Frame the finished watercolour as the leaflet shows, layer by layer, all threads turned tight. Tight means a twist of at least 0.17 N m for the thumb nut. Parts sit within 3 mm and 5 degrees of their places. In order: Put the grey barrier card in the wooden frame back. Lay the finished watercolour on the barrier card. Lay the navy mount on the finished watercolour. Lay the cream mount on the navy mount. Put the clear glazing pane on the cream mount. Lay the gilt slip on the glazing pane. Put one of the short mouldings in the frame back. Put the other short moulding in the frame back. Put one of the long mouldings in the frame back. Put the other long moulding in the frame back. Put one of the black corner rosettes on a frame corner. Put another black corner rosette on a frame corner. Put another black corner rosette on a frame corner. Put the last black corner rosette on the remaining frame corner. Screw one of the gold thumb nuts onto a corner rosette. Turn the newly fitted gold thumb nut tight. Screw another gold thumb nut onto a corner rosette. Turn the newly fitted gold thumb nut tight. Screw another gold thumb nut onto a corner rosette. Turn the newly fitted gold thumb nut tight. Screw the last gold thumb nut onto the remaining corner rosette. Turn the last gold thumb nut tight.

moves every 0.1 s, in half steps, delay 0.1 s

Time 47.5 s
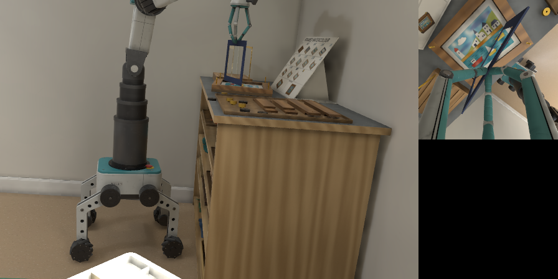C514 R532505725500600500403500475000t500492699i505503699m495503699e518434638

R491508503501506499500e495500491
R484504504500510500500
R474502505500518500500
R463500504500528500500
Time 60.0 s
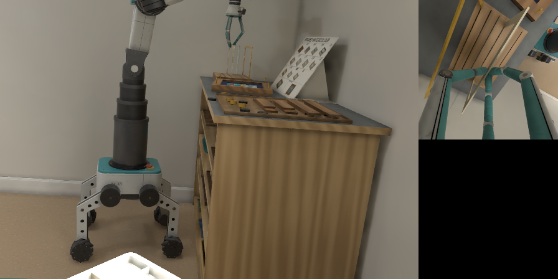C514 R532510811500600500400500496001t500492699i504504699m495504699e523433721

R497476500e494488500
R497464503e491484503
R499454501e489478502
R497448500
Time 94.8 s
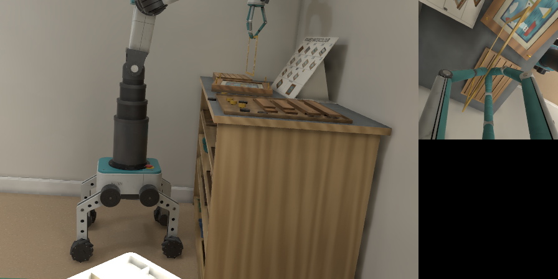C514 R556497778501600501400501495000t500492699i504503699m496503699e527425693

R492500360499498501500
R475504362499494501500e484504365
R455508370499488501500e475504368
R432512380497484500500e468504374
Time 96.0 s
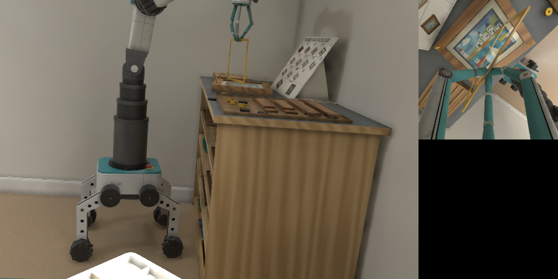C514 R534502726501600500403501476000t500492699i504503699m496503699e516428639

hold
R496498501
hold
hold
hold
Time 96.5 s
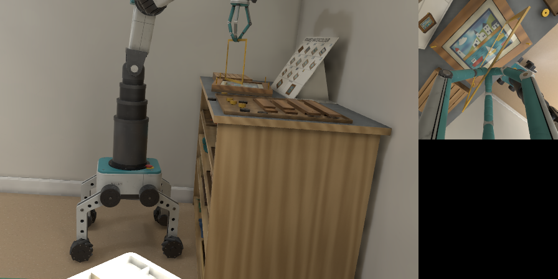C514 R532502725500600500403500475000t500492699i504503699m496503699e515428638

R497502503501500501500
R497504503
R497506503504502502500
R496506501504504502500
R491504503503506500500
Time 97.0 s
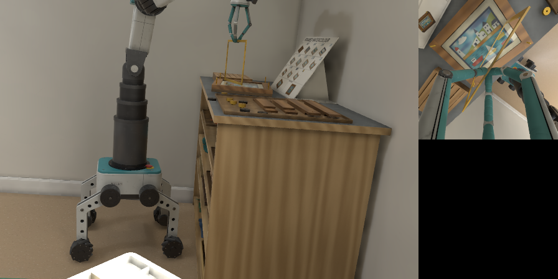C514 R532503725499600501403500475000t500492699i504503699m496503699e515429638

R486504502503510500500
R473502503501520499500
R459500506501530499500
R447498505500540500500e486482494
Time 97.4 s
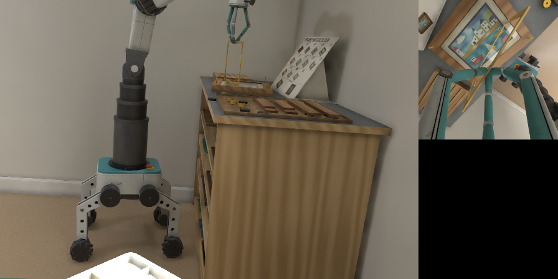C514 R530504725499600503402500483000t500492699i504503699m496503699e515429636

R446498507500542500500
R453498505499536501500
R466498504500526500500
hold
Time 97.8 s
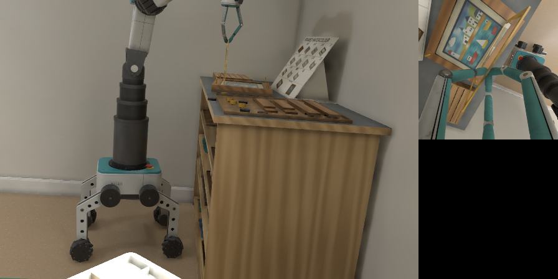C514 R522504726500600503400500505000t500492699i504503699m496503699e513426636

R491498503
hold
R497500503
hold
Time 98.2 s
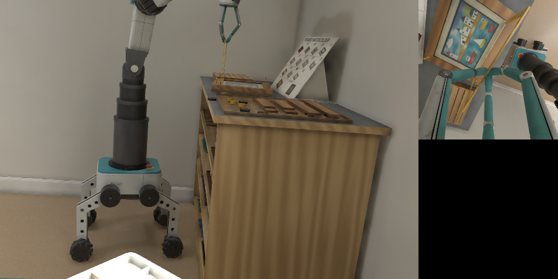C514 R520504726500600503400500509000t500492699i504503699m496503699e512425636

R499500501500500503500
R506500500500500506500
R521500499501500513500
R544504497502500523500
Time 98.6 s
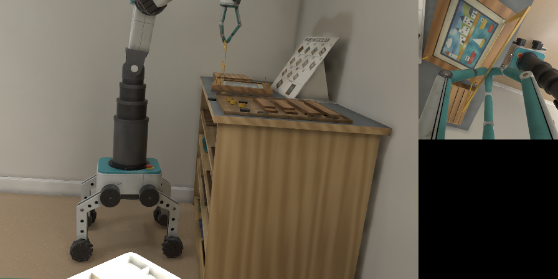C514 R521505726498600503400498509000t500492699i504503699m496503699e513426636

R567508495503502533500
R584514493503502541500
R589522493503500544500
R589530493504500543500e543554534
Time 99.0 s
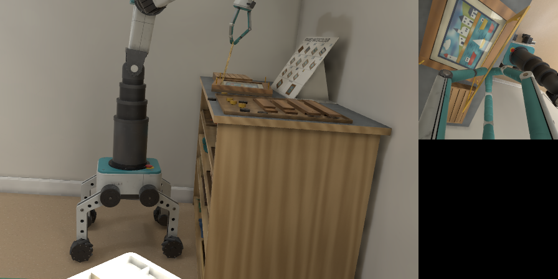C514 R531506725479598505403479509000t500493699i504503699m496503699e517432637

R587536493503500538500e544552544
R582542494503500533500e541550544
R575548496503500530500e544552550
R562548497502500523500
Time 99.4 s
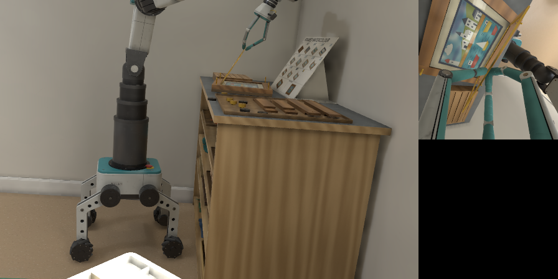C514 R544511724458590507410457509000t500492699i504503699m496503699e524440644

R548544496501500513500
R531534498
R517524501
hold
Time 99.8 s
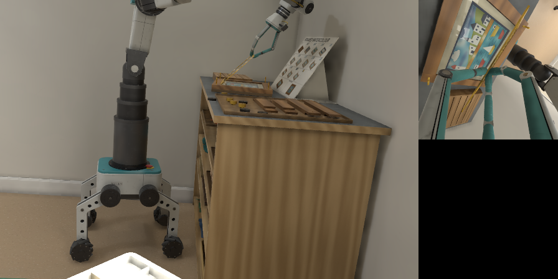C514 R553518723450586508414449508000t500492699i504503698m496503699e529447651

R499506501
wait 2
Rt500500501i504502500m496502500
Ri505502500m495502500
Ri509505503m491505503
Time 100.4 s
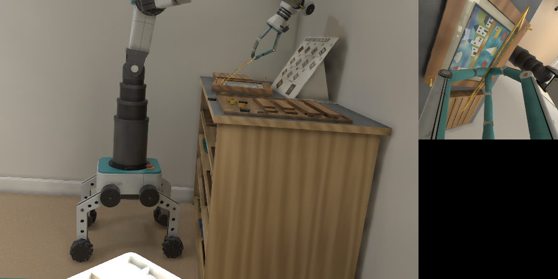C514 R553519723451587508414450508000t500491699i504503698m496503698e529448651

Ri509504503m491504503
Ri509504503m491504503
Ri509505502m491505502
Ri509505502m491505502
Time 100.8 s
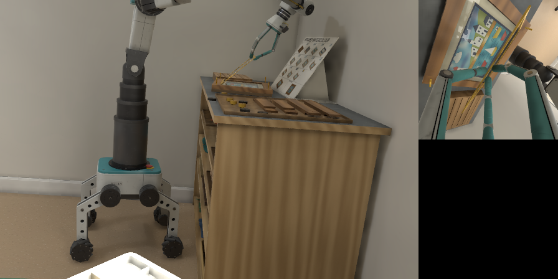C514 R553519723451587508414450508015t500491700i515508701m485508701e529448651

Ri509505502m491505502
Ri509505502m491505502
Ri509505501m491506501
Ri509506501m491506501
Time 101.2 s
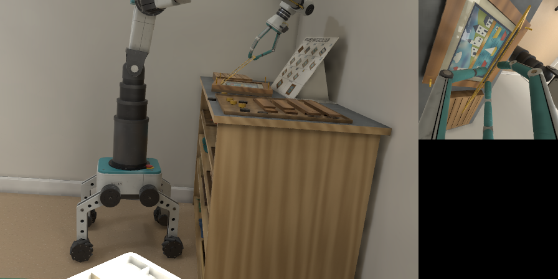C514 R553519723451587508414450508034t500491700i527515704m473515704e529448651

Ri509506501m491506501
Ri509505501m491505501
Ri509505500m491505500
R501504501i509505500m492505500
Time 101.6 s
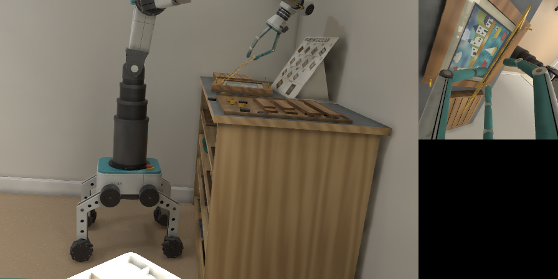C514 R553519723451587508414450508050t500491700i537522705m463522705e529448651

R506512500497498497500i508505500m492504500
R514528501496498493500i508505499m493504499
R523546501495498488500i506504499m494503499
R527560500495498486500i506503499m494503499
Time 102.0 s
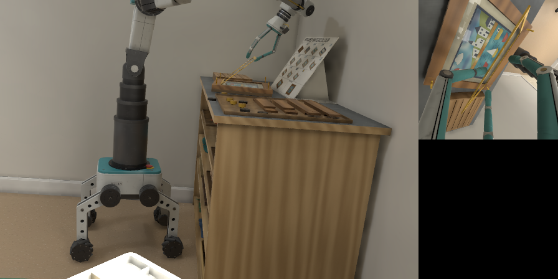C514 R554521723452587506413451508065t500491700i547527705m453527705e530448652

R530568500496498487500i506503499m494504499
R527570500496498490500i506503499m494504499
R521568499i506503499m494503499
R518566499499500496500i506503498m494503498
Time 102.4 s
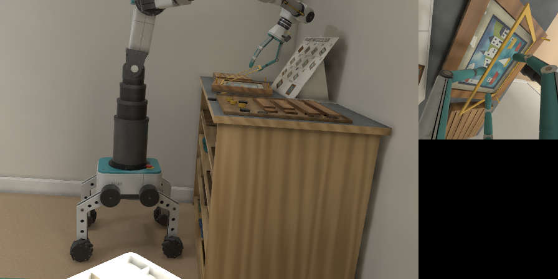C514 R560533723458590504410457508077t500491700i555531704m446532704e531452654

R516564499i505503498m495503498
R513554499i505503498m495503498
R511536500i506504498m494504498
R508518500i506504498m494504498
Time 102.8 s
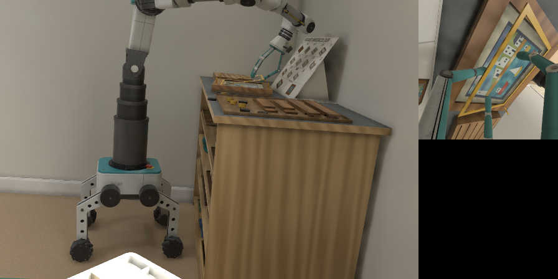C514 R563544722459591503409459508087t500491700i561535702m439535702e533457656

R508506500m495503499
R511500500i503502499m497502499
R514498501
R513496499
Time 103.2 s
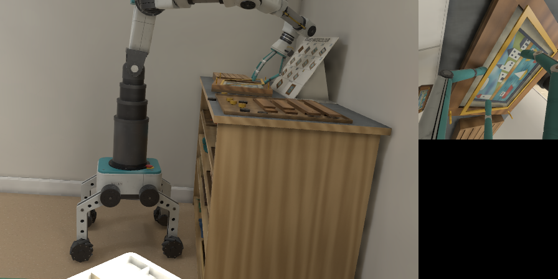C514 R565547722459591503409459508096t500491700i567539700m433539700e533459658

R508496500
R503492500
R500486503e500492506
R499482501
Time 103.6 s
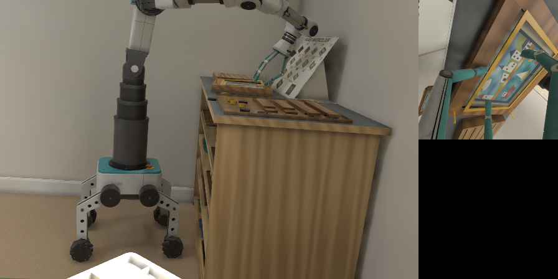C514 R567546722459591503409459508097t500491700i568539699m432539699e534459659

R499480501
R499484501
hold
hold
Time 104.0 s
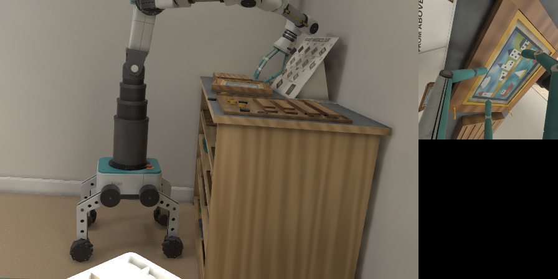C514 R568544722459591503409459508097t500492700i568539699m432539699e534457659

hold
hold
R484482501500500497500t500468499i495497500m505497500
R470462503502498496500i490494500m510494500
R447436505502498493500t500475499i489494500m510494500
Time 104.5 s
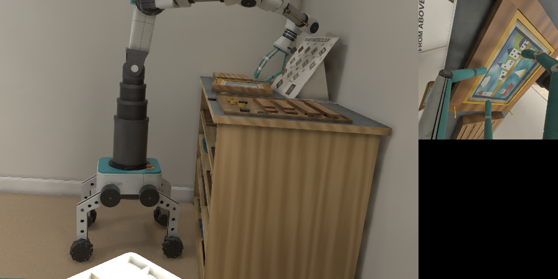C514 R567543722459591503409459508100t500485700i567539699m433539699e533457659

R436420505500498492500i489494500m510494500
R442432502499498493500i489494500m511494500
R461452496500498494500i489494500m511494500
R478476488500498497500i489494500m511494500
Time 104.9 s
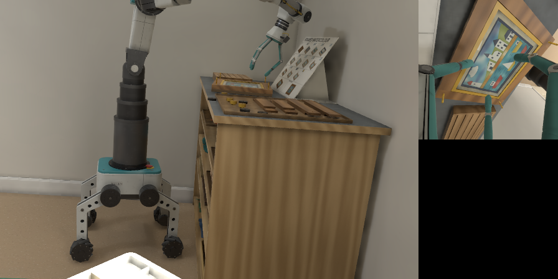C514 R558531722464593503407464507092t500460699i551530699m449530699e529448650

R488488476500498497500i489494500m510494500
R489496444500498494500i490494500m510494500
R491500408500498492500t500505500i495497500m505497500e462496421
R489502379500498489500t500519496i479487496m522487496
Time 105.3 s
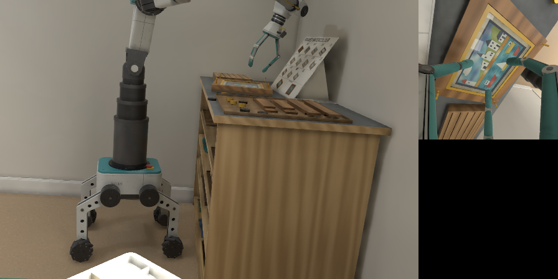C514 R556529719466594503406466506075t500460699i539523699m460523699e527447646

R489502365500496489500t500499500i498498500m503498500
R488504364499496487500
R488504364499496487500
R489504365499496487500
